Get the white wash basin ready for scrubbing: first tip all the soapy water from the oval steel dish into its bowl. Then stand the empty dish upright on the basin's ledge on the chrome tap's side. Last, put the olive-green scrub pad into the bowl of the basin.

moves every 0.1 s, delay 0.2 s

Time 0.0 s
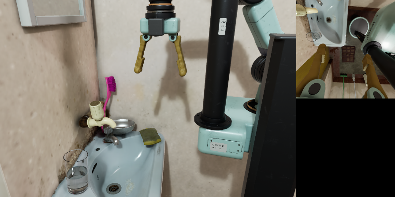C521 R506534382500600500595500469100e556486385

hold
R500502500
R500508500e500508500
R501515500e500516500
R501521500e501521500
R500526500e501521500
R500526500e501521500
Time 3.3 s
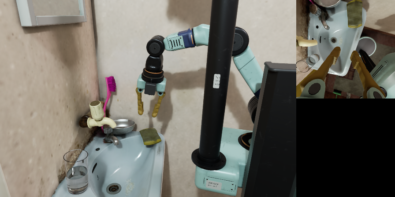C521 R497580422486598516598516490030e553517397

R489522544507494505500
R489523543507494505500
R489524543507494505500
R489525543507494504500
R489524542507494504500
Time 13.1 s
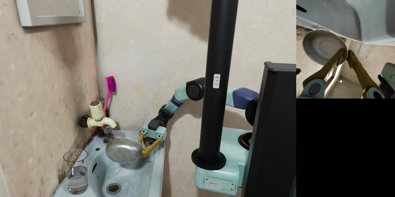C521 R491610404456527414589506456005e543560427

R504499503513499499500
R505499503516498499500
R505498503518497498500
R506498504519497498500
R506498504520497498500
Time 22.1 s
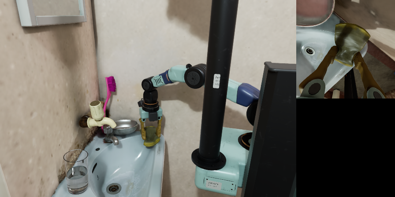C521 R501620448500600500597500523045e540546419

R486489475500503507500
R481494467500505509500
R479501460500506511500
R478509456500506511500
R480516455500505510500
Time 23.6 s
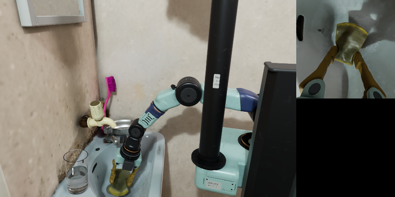C521 R471643405469595504595530507045e528554396

R497506501
hold
R500501500
hold
R500500500
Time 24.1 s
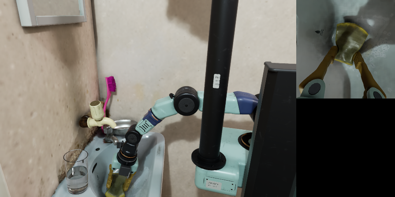C521 R469646405469595504595531507045e527559396

R500500500500500500528
hold
hold
hold
hold
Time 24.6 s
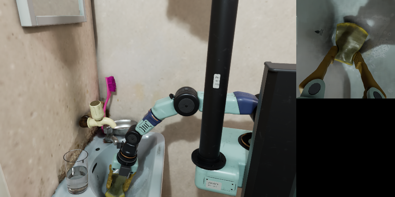C521 R469646405469595503595531507058e527559396

hold
R500499500
R502495499
R504491498
R507484497
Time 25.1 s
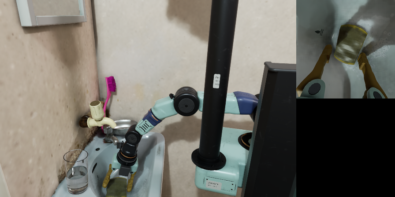C521 R469646405469595504595531507073e527558396

R511476496
R515468495
R518464495
R520461496
R520461497
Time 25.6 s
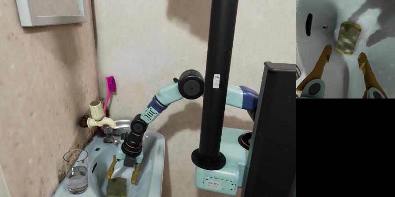C521 R476632403469595504595531507073e531541395

R518464499
R515469500
R511478500
R507486499
hold
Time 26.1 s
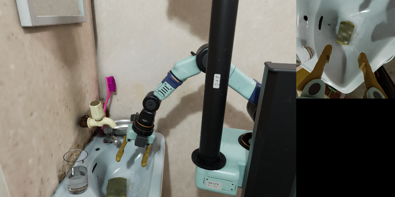C521 R484614402468595504595531507073e542526394

R501498500
hold
hold
R500500500
hold
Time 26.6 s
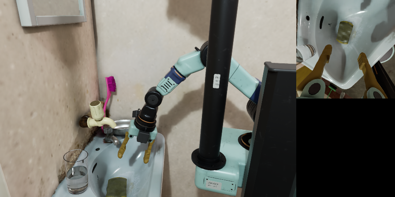C521 R485612402469595504595531507073e543525393

hold
hold
hold
hold
hold
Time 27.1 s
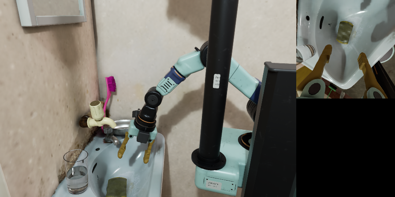C521 R485613402469595504595531507073e543525393

hold
hold
hold
hold
hold
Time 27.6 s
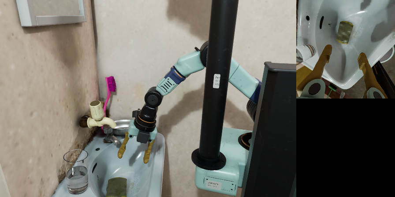C521 R485613402469595504595531507073e543525393

hold
hold
hold
hold
hold
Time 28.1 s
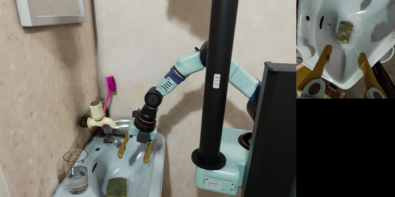C521 R485613402469595504595531507073e543525393

done
